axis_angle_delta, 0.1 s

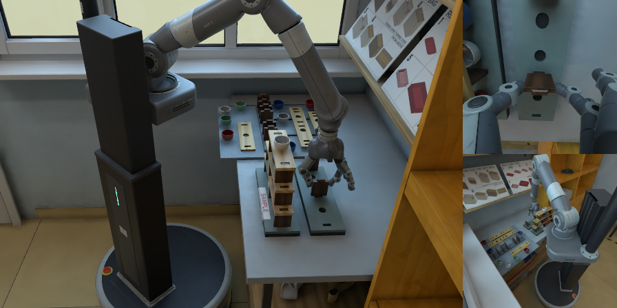R 301 -529 92, -1 -3 -100, 74 -67 1, 48, tips 0 -37 175, 30 95 176, 0 34 177, -30 94 176. Base. Camera -738 -1117 1015, 59 57 -58, 70 -71 1

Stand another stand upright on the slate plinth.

position: 0.0 0.1 -0.6; rotation: -0.41 0.90 0.13 0.4; gripper: 3.3; thumb: 0.0 1.5 -0.4; index: 0.0 0.0 0.0; middle: 0.0 -2.3 -0.7; ring: 0.0 0.0 0.0
base: 0.0 0.0 0.0
